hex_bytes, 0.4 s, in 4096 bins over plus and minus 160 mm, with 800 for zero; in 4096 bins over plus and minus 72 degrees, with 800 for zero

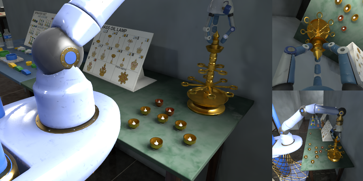R 302 203 855, 1 100 0, -82 1 58, 33, tips 0 -25 146, 21 13 147, -21 12 147. Base. Camera 500, 0 44 90, 100 0 0

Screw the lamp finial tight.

8047FA8007FE7FB45EC35800800800800800800800800800800800800
